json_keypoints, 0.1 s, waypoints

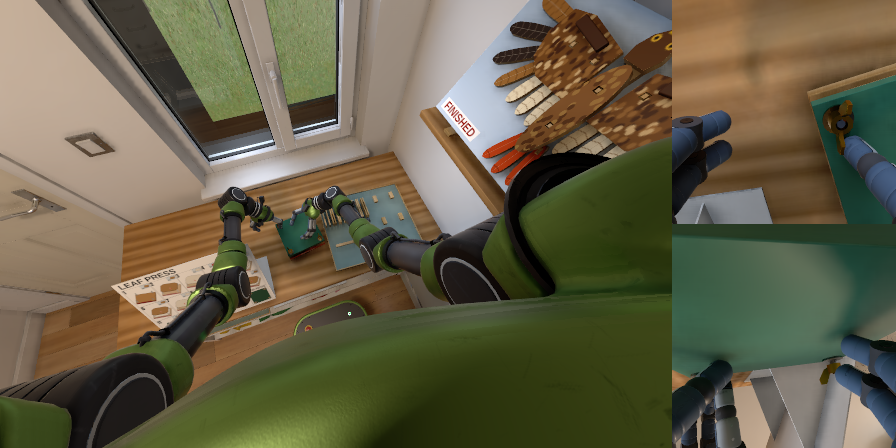R 524 0 868, -34 69 -64, -92 -37 9, 74, tips 0 -46 145, 12 48 146, -12 44 147. L 576 119 877, 1 3 -100, -29 -96 -3, 78, tips 0 50 146, 12 -45 146, -12 -45 147. Base. Head -20 64. Camera 88 -21 1771, 41 -14 -90, -34 -94 0
{"right": {"points": [564.4, -82.7, 944.9, 567.2, 18.0, 864.4, 480.1, -17.1, 872.6], "thumb": [0.0, -45.5, 144.8], "index": [11.5, 47.6, 146.0], "middle": [-11.5, 44.1, 146.5]}, "left": {"points": [574.6, 115.6, 996.6, 561.5, 72.3, 875.2, 590.3, 165.7, 878.2], "thumb": [0.0, 50.2, 145.8], "index": [11.5, -44.9, 146.4], "middle": [-11.5, -44.6, 146.8]}, "base": [0.0, 0.0, 0.000], "head": [-0.343, 1.126]}

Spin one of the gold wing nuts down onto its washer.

{"right": {"points": [560.0, -81.5, 933.8, 561.1, 17.5, 851.8, 476.1, -17.3, 860.6], "thumb": [0.0, -45.4, 145.7], "index": [11.5, 43.7, 146.8], "middle": [-11.5, 43.0, 146.5]}, "left": {"points": [575.3, 120.1, 995.2, 561.9, 78.3, 873.7, 590.3, 169.3, 876.7], "thumb": [0.0, 46.7, 145.8], "index": [11.5, -45.2, 146.5], "middle": [-11.5, -44.9, 146.8]}, "base": [-0.1, 0.0, 0.000], "head": [-0.342, 1.125]}
